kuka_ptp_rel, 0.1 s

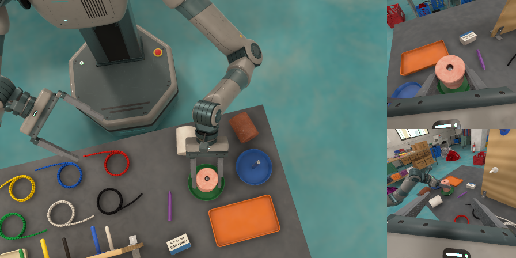R joints 48 24 -24 139 -120 88 40, 541 -17 275, 50 75 -43, 69 -64 -32, 128. L joints 35 41 -25 117 -145 84 30, 701 309 78, 70 -9 -70, -13 -99 0, 69. Torso joints 637. Camera 838 237 1356, -25 4 -97, 15 99 1

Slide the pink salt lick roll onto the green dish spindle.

L: PTP_REL {A1 -0.49, A2 -0.04, A3 -0.11, A4 -0.24, A5 -0.35, A6 -0.63, A7 -0.06}
L: GRIP(59.3)
